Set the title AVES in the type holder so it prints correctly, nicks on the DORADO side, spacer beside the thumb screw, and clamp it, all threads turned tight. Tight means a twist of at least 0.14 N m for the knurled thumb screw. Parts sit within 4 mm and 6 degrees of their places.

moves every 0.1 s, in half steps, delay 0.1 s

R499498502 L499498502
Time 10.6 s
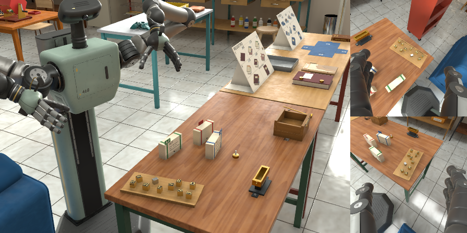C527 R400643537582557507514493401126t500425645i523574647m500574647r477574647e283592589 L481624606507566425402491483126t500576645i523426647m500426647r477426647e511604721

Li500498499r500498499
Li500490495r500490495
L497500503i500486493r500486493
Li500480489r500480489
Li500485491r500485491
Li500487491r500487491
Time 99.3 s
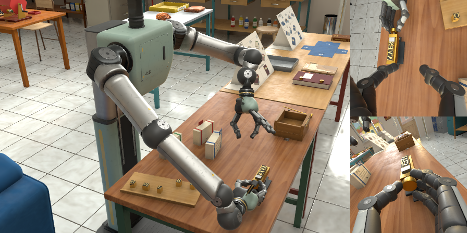C527 R565713525549515586570551451023t500481644i523512645m500522647r477514645e482652519 L563684566493582443416526548038t500529645i523397629m500473647r477398629e576643678

R499498504534512561500t500503499i500502501m500491497r500502501
Rt500505499i500501500m500490497r500501500
Rt500506499i500499500r500499500
Rm500489497
R497498503500500500500t500505499i500499500m500492498r500499500
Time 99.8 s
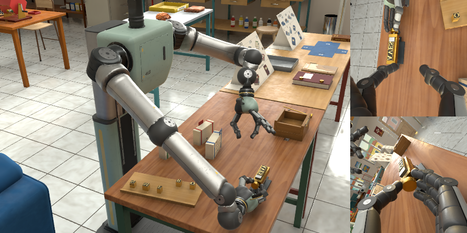C527 R566713525549515586551574457023t500481644i523513645m500521647r477515645e484653521 L563684566493582443416526548038t500529645i523397629m500473647r477398629e576643678

R497498505504502509500t500502499i500501500m500497499r500501500
R497498505507502514500t500499500m500501500
R497498505501500502500i500502500r500502500
R497498505488496482500t500499500i500502500m500501500r500502500
R497498503469490446500t500499500i500502500r500502500
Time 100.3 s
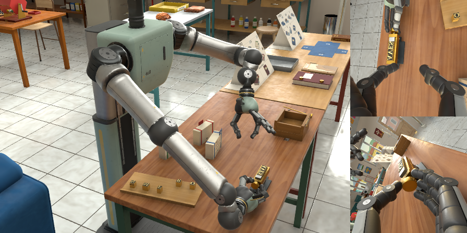C527 R566714525549516586552574457026t500479644i523514645m500523648r477516645e484652521 L563685566493582443416526548038t500529645i523397629m500473647r477398629e576643678

R497496503452484415500t500497500i500504500m500503500r500504500e481500485
R495498503443482402500t500494500i500508501r500506501
R496498501442482400500t500494500i500508501m500502499r500506501
R496496501442482398500t500497500i500507501r500505501
R497496503442482398500m500500499
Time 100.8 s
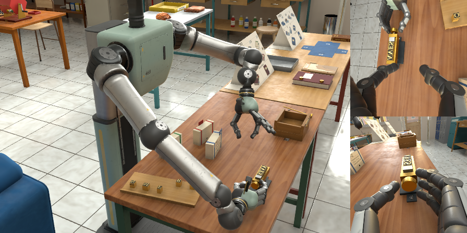C527 R566714525549516586587482454034t500474645i523523646m500525647r477523646e476652514 L563685566493582443416526548038t500529645i523397629m500473647r477398629e576642679

R497496503442482400500r500502500
R497498503442482400500
R498498501442482400500r500501500
R498498501442482398500t500501500i500499500m500498500r500498500
R498496501442482398500t500504500i500496500m500495500r500495500
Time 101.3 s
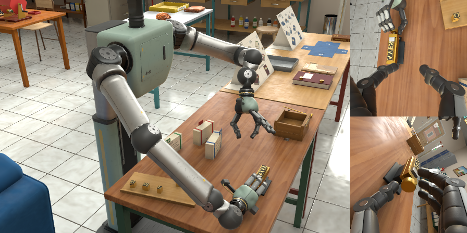C527 R565714525549516586531405500034t500474645i523524646m500525646r477524646e471653512 L563684566493582443416526548038t500529645i523397629m500473647r477398629e576642679

R497496503445482405500
R497498503462488434500t500504500i500496500m500495500r500495500
R497498503480494466500t500499500i500496500m500495500r500496500
R499496504498500493500t500501500i500501500m500501500r500501500
R499496504512504518500t500507498i500498499m500497499r500498499
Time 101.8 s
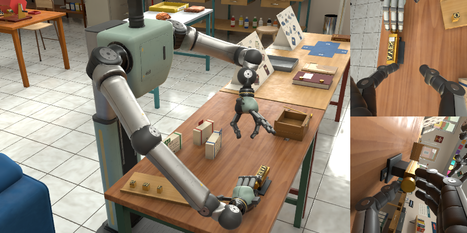C527 R565714525549516586480406529026t500476645i523519646m500520647r477518646e471655513 L563684566493582443416526548038t500529645i523397629m500473647r477398629e576642679

R497496503531510554500t500515495i500495498m500494498r500495498
R498496501548516585500t500519493i500492498m500490497r500491497
R498496501557518598500i500493498
R498494501560518603500i500495499m500488497r500494499
R498492501558518602500m500487496e517494507
